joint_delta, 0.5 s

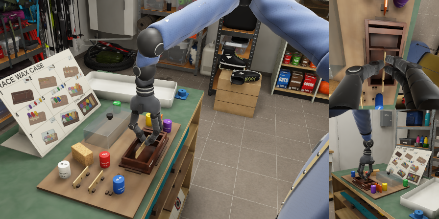R joints 112 24 -116 110 -65 19 -25, 680 -43 75, -10 5 -99, -94 -34 7, 0, tips 0 -10 176, 15 11 178, -15 11 178. Torso joints 616. Camera 146 590 687, 51 -70 -51, -79 -61 6

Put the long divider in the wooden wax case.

R501487496498490494506500t500515493i500487494m500487494
